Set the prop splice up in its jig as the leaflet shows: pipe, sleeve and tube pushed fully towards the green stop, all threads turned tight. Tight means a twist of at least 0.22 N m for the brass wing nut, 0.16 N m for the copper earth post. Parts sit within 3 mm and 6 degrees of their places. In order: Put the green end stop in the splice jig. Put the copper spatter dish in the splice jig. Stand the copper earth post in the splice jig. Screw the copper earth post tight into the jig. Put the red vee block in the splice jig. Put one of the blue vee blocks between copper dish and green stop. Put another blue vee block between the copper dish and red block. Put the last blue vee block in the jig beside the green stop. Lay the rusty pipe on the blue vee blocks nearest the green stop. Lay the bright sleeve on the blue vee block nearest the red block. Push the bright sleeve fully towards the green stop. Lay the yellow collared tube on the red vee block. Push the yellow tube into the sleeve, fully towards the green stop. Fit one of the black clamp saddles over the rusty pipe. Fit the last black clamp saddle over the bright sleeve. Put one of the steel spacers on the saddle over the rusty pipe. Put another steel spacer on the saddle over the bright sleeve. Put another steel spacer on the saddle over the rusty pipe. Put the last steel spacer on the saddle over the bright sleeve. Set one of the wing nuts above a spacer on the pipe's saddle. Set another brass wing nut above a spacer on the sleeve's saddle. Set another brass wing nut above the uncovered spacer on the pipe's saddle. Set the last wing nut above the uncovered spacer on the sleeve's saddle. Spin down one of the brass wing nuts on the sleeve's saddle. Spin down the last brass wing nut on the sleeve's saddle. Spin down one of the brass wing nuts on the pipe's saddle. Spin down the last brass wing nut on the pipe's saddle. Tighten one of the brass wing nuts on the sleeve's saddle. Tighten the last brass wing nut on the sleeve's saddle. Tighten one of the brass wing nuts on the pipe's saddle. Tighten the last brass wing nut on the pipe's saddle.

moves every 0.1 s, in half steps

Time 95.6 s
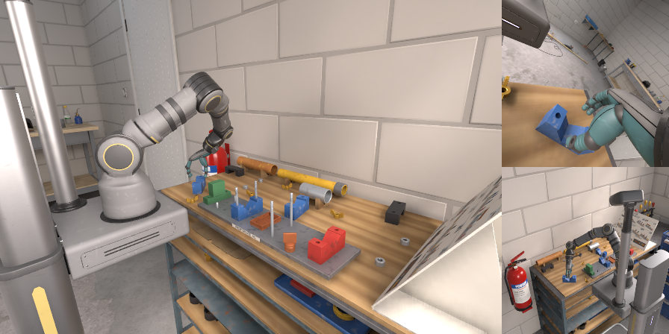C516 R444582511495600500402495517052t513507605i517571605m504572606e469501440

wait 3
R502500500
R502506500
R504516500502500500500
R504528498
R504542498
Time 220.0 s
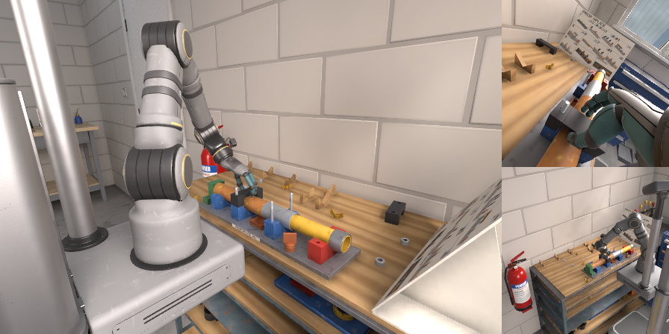C516 R496574444522597514565496424041t514512604i518566605m504567605e460476400

hold
R504486504t497489500i500505500m500505500
R512472509t497488500
R539466526500498498500t498491500
R570472537500496498500t501501500
R605484531500494500500t501505500
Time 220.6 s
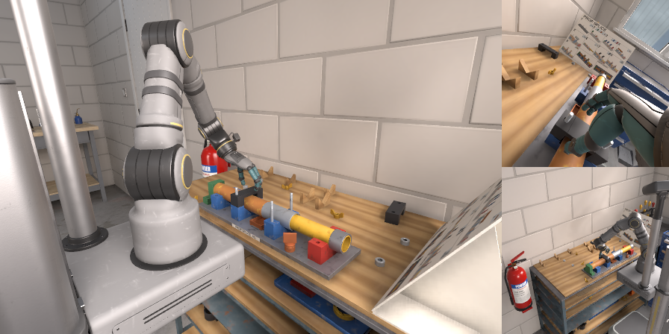C516 R501570447522597514565496424057t511502605i518571605m503571605e461476400

R625492514500494500500
R638496495500494500500t501503500
R641498485500494498500
R641500483500492498500
R641500483
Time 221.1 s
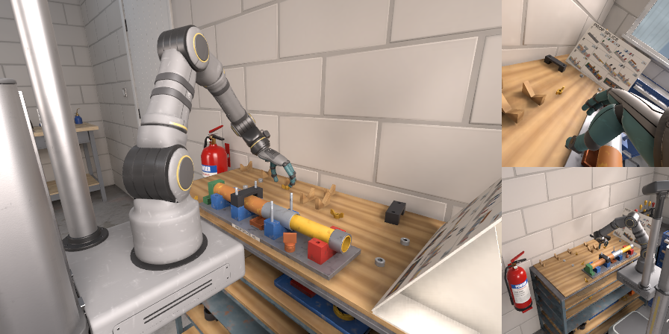C516 R528569448521597514568495427052t513507605i518571605m504571605e468479403

R643500483502492500500
R643498483502492500500
R643498481
R641498481500494498500
R641500483500494498500
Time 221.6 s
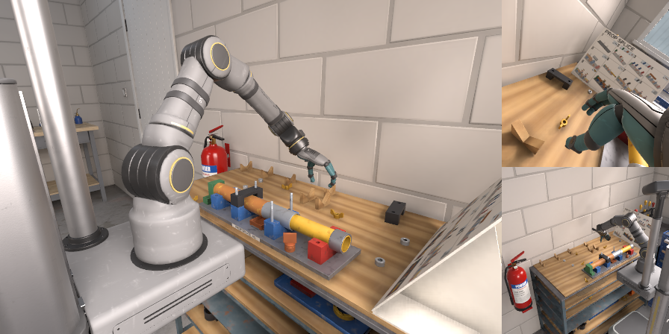C516 R554569445520597515571496430052t513507605i518571605m504571605e480485406

R641500483500492498500
R641500483502492498500
R643500481502492498500
R643500481502494498500
R641500483500494498500
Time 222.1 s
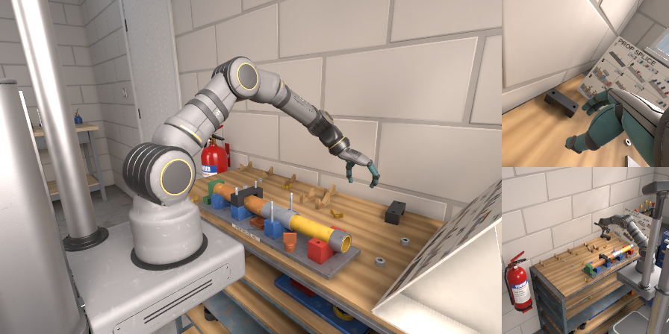C516 R586569441520597516575495434052t513507605i518571605m504571605e495496407

R637504485500494498500
R629512486502492498500
R599540487
R561574491
R528584495
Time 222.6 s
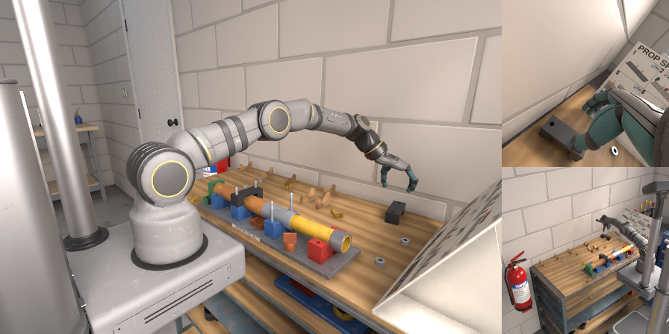C516 R609574438520597517577495437052t513507605i518571605m504571605e511519405

R510574498
R504546500
R500524500
hold
hold
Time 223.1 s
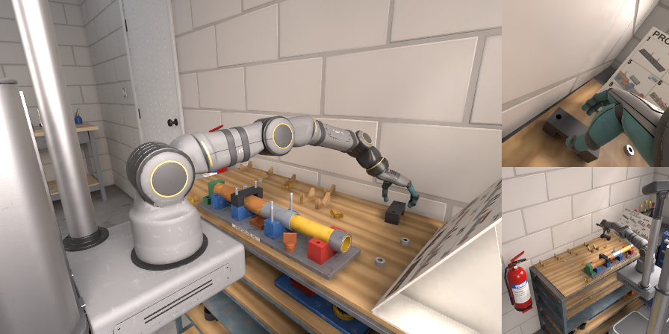C516 R610584438520596517577495437052t513507605i518571605m504571605e513526405

hold
R498510500498498500500
R498522500
R496532500
R498530500
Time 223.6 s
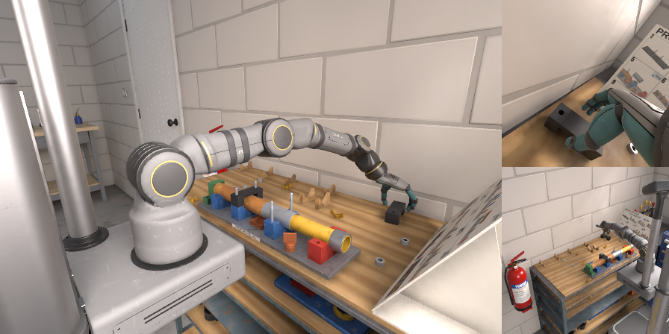C516 R610588438520597517578494438052t513507605i518571605m504571605e513527405

R498520500
R500510500
hold
Rt500502500i500498500m500497500
Rt500508500i500492500m500492500
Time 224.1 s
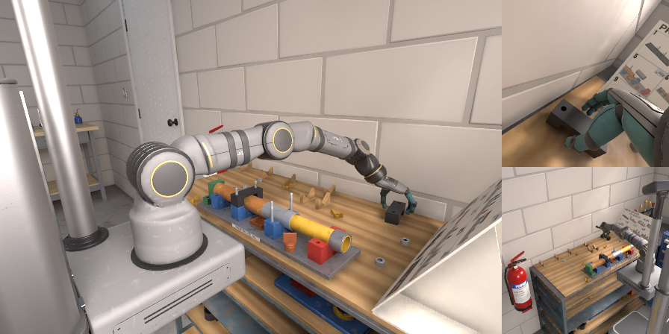C516 R610590438520597517578494438050t513507605i518570605m504570605e513529406

Rt500511500i500488500m500488500
Rt500511500i500488500m500488500
Rt500511500i500489500m500489500
Rt500500499i500498500m500500499
Rt501508498i500494498m500498498
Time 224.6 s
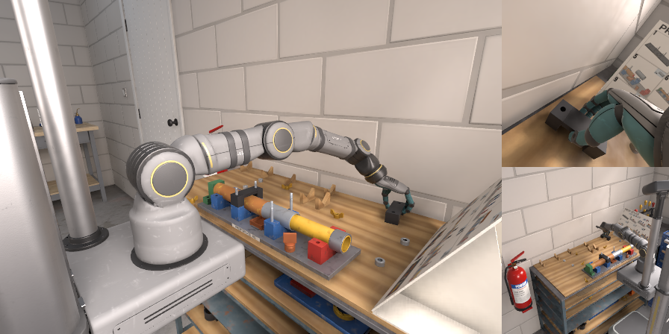C516 R610590438520597517578494438032t513515605i518560606m503560606e513529405

Rt501517496i500489497m500496498
R500498500t502522494i499486496m500493498
R500486498
R500474498t502522494i499484496m500492498
R500462498
R500462500
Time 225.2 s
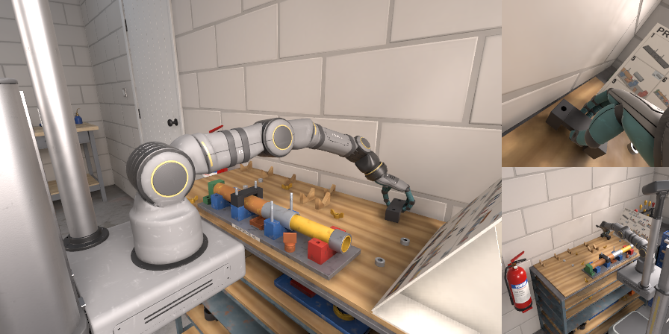C516 R610587438520597517578494438030t513517604i517560606m503560605e512527405

R500472500
R500484500
hold
hold
hold
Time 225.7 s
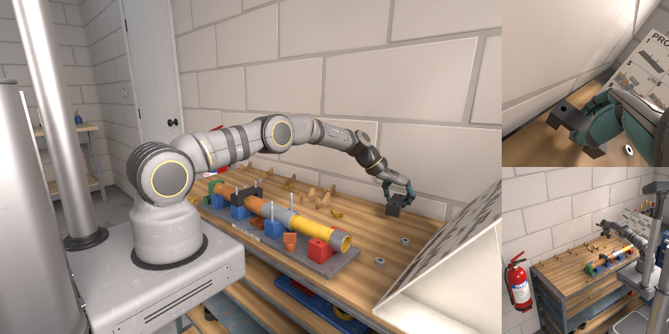C516 R610584438520597517578495438030t513517604i517560606m503560605e512525405

R492484492
R481468483500502500500
R465440468
R450422456500504500500e457372482
R439404445500504500500
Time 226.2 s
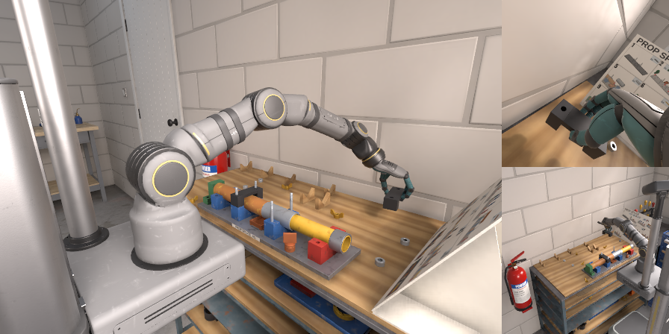C516 R604575433521596516577494437030t513517604i517560606m503560605e508511405

R429400443
R419402444498506502500
R406412447498506502500
R390430457498508502500
R378448464
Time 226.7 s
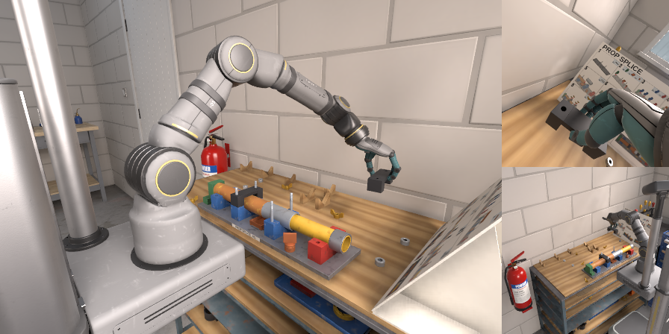C516 R589558423521596516575494434030t513517604i517559606m503560605e492486397

R367470476498506502500
R365484482498506502500
R363494485498508502500
R360498487498508502500
R360500489498508502500t501522494
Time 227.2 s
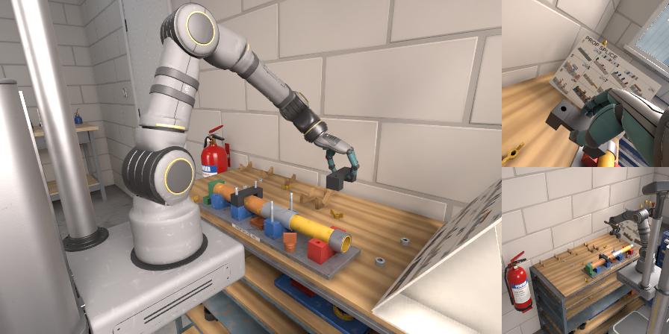C516 R558554419522597514572494431030t513517604i517559606m503560605e474474388

R360500489
R362498489498506502500
R362498489498506502500
R368502490498508502500
R380506490
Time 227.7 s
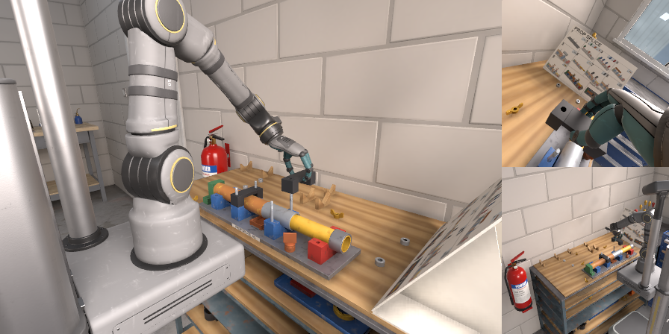C516 R529554417522597513569494428030t512517604i517559606m503560605e463469375

R414518494
R448528498
R478526499500502502500
hold
hold
